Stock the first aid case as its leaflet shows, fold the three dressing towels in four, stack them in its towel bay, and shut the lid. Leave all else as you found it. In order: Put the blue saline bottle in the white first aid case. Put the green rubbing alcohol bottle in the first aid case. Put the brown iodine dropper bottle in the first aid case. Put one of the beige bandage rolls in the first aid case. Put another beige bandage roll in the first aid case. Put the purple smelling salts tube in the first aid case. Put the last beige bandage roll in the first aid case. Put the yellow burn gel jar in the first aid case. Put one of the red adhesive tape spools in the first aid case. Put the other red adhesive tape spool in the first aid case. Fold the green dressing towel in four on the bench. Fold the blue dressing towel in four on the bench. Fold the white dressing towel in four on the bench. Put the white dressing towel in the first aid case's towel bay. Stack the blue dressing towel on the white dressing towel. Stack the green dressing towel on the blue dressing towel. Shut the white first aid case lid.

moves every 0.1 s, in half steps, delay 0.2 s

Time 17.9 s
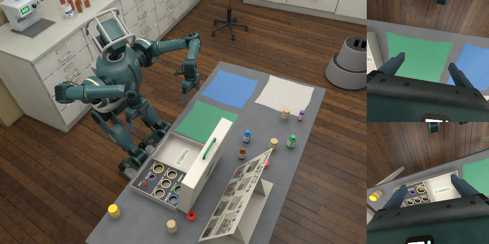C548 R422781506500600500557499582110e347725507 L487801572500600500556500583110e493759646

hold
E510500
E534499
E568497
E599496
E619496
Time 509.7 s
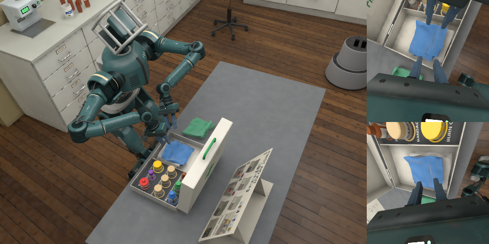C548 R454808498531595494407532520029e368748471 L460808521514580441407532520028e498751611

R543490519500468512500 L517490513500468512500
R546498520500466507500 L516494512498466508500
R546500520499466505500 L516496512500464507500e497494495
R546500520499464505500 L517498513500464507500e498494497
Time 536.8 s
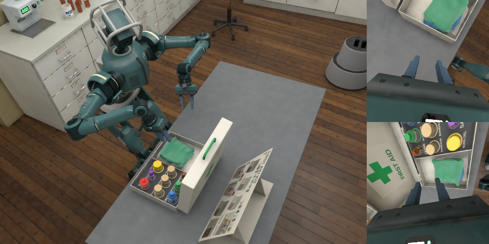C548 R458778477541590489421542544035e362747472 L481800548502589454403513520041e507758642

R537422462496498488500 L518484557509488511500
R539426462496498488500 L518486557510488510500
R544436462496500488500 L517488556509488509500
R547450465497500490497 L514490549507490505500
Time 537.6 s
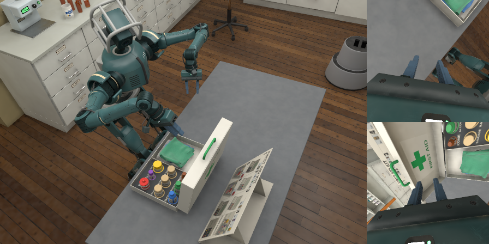C548 R476750461555582487427556540028e376736474 L488795572499593464400500504044e505754663

R551486465497500493500 L512496538504492501500
R551484465497500493497 L512496538503492500500
R549484466499500492500 L511496537503492500500
R546486469497500493500 L510496534504492501500
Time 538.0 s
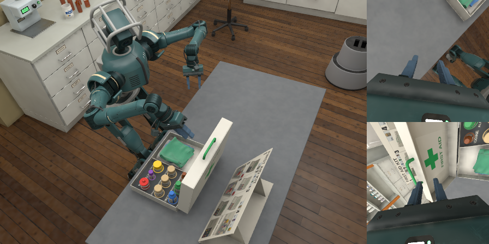C548 R489746453560579486430560539025e389734477 L491793581501594467400500496049e503754673

R536490477496500495500 L508498527504492501500e491494523
R527492482496500495500 L506498519e492490519
R513494489 L503498510e496496509
L500500503
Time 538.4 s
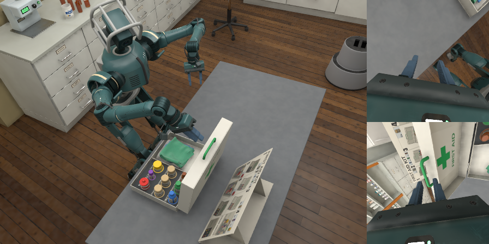C548 R497743448563576485432563537025e397733479 L493793587502595469400500491049e501754677

hold
hold
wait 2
R504504498
R508510499
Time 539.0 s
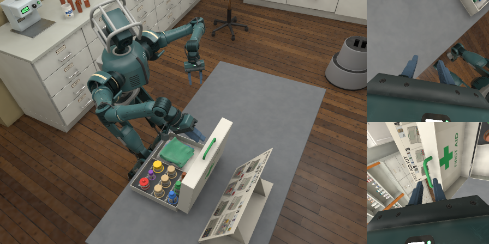C548 R498743447564575484433564537025e398733480 L493793588502595469400500491049e500753679

R516516499
R518520498
R521522498
R520522497
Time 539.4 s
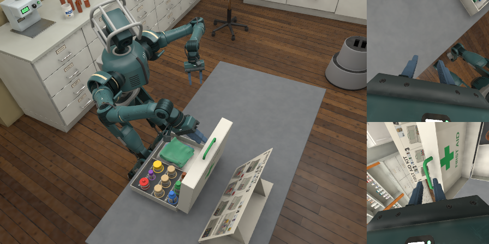C548 R501746446564575484433564537025e401734480 L493793588502595469400500491049e500753679

R520522497
R517520497
R514516498
R512514496500500500497
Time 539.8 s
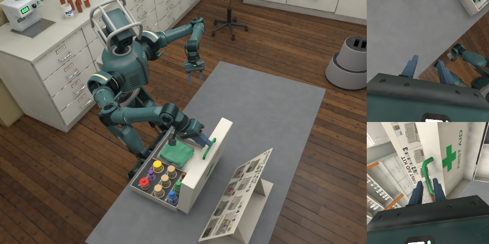C548 R505751446564575484433564537025e404736481 L493793588502595469400500491049e500753679

R511510498
R508510499
R507510497
R504508498
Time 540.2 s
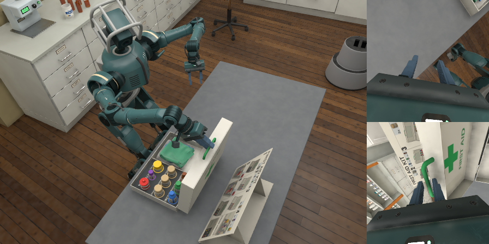C548 R508753445564575484433564537022e407737482 L493793588502595469400500491049e500753679

R503504500
hold
hold
R500498500500500500497
R500498500500500500496
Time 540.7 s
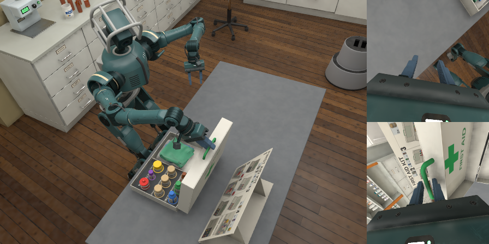C548 R508754445564575484433564537022e408737482 L493793588502595469400500491049e500753679

hold
R500500500500500500497
hold
R500500500500500500497
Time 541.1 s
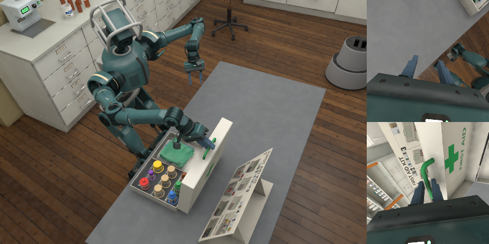C548 R508754445564575484433564537015e408737482 L493793588502595469400500491049e500753679

hold
R500500500500500500497
hold
hold
